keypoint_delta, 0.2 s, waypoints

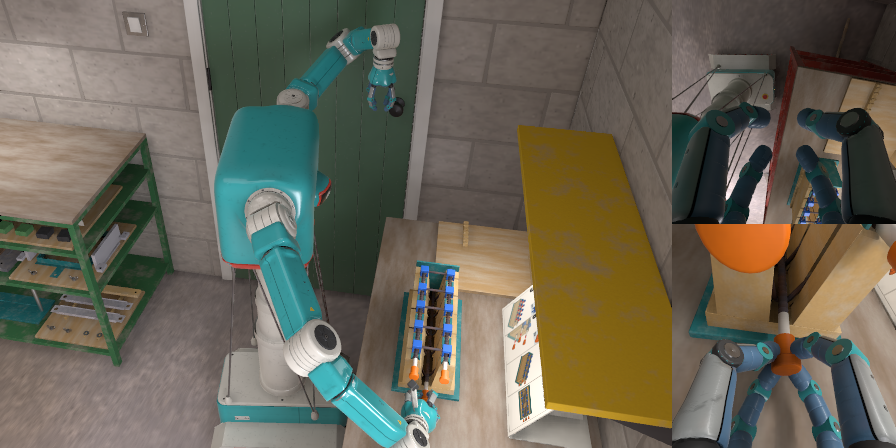R 232 1248 886, 31 44 85, 76 42 -49, 14, tips 0 -13 122, 16 0 122, 0 14 122, -12 0 121. L 148 874 1688, 0 100 0, 71 0 70, 34, tips 0 23 123, 24 0 123, 0 -24 123, -24 0 124. Base. Camera 1287, 1 62 78, 100 -1 0

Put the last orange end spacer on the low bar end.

R501500501508504495488493509t500521487i471500481m500471480r527500481 L501501502496499496503499503t500500500i500500500m500499500r500500500 B500500500
